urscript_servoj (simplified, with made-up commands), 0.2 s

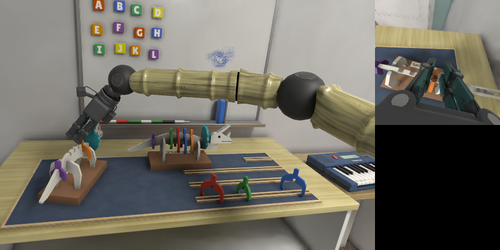R joints 99 8 78 56 111 49 -12, 1024 179 157, 35 51 -78, 82 -57 0, 21. Torso joints 499. Base. Camera 186 316 485, 79 -51 -33, -52 -85 8
servoj([1.7292, 0.1411, 1.3599, 0.9696, 1.9424, 0.8474, -0.2170])
rq_move(206)
set_torso([0.499])
set_base([0.000, 0.000, 0.0000])

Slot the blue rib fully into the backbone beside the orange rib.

servoj([1.7482, 0.1547, 1.3647, 0.9877, 1.9453, 0.8607, -0.2085])
set_base([0.000, 0.000, -0.0002])
